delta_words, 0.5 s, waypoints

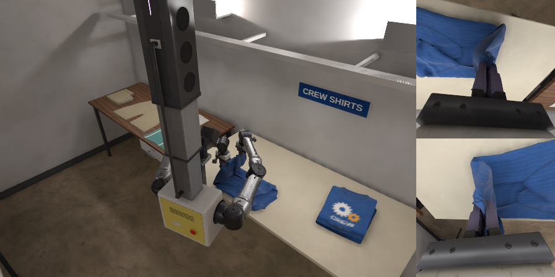R 155 1324 1760, -12 98 13, 68 18 -71, 6. L 14 1298 1622, -5 100 5, -68 -7 73, 4. Base. Camera 1529, -4 55 83, 100 7 0

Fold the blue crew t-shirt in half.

R right 52 down 25 near 51 tipleft 1 close 1 L right 54 down 28 near 56 tipaway 0 close 4 B500500500
